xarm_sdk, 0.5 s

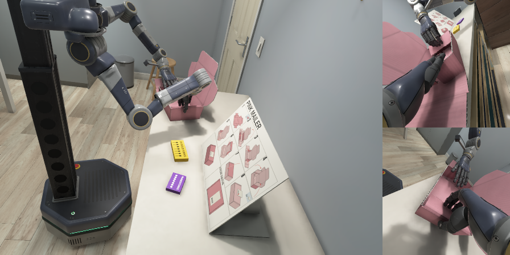R 491 -123 67, 0 3 -100, -4 100 3, 43, tips 15 16 125, 21 74 125, 4 76 126, -13 70 122, -28 72 109. L 477 125 11, 4 -29 -96, -21 93 -29, 28, tips 54 -106 72, 27 -143 97, 4 -154 102, -18 -145 97, -40 -123 85. Base. Camera 117 -1091 660, 34 75 -56, 94 -32 15
right.set_servo_cartesian([490.8, -123.0, 66.9, 178.4, 0.1, -177.7])
right.set_gripper_position(385)
right.move_thumb(14.9, 16.5, 124.6)
right.move_index(21.0, 74.0, 125.0)
right.move_middle(3.7, 75.9, 125.6)
right.move_ring(-12.8, 69.5, 121.9)
right.move_little(-27.8, 71.5, 109.4)
left.set_servo_cartesian([476.5, 125.1, 11.2, -163.1, -1.1, -167.7])
left.set_gripper_position(244)
left.move_thumb(53.7, -106.0, 71.9)
left.move_index(26.7, -143.4, 96.9)
left.move_middle(3.9, -153.8, 101.7)
left.move_ring(-17.9, -145.1, 97.2)
left.move_little(-40.0, -123.0, 84.6)
base.move(0.0, 0.0, 0.0)

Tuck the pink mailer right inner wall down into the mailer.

right.set_servo_cartesian([491.4, -123.0, 66.2, 178.5, 0.0, -177.7])
right.set_gripper_position(365)
right.move_thumb(15.0, 17.7, 124.6)
right.move_middle(3.9, 74.6, 124.7)
right.move_ring(-12.7, 69.8, 121.7)
right.move_little(-27.7, 72.0, 109.4)
left.set_servo_cartesian([466.2, 126.5, -0.4, -165.5, -7.7, -167.8])
left.set_gripper_position(292)
left.move_thumb(58.7, -100.2, 78.5)
left.move_index(26.4, -143.2, 96.9)
left.move_ring(-18.1, -144.4, 97.8)
left.move_little(-40.0, -121.9, 86.7)
base.move(-0.1, 0.0, 0.0)
